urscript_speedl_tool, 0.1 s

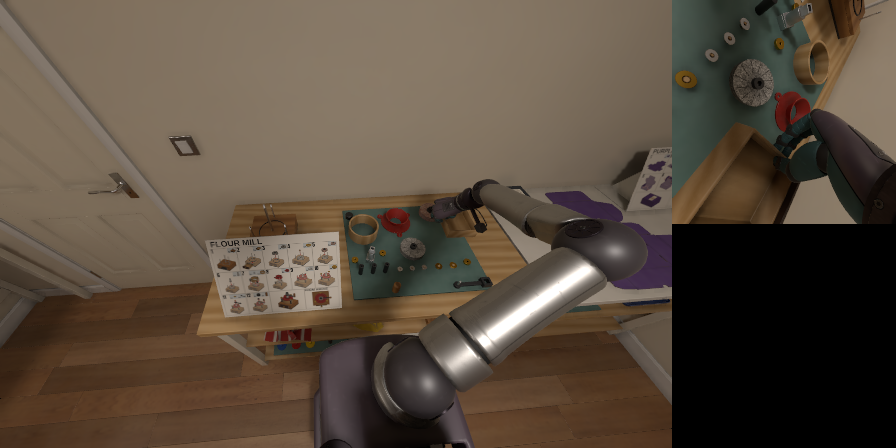R 424 671 602, 37 82 43, -93 36 12, 1, tips 15 37 124, 24 54 126, 6 54 125, -10 43 55, -22 42 51. Base. Camera 829, 0 76 65, 100 1 0

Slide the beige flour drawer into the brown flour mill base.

speedl(in_tool([-0.004, 0.019, -0.014, 0.04, 0.00, -0.02]), a=5)
rq_move(255)
set_thumb([0.000, 0.000, 0.000])
set_index([0.000, 0.000, 0.000])
set_middle([0.000, 0.000, 0.000])
set_ring([0.000, 0.000, 0.000])
set_little([0.000, 0.000, 0.000])
set_base([0.014, 0.209, -0.01])
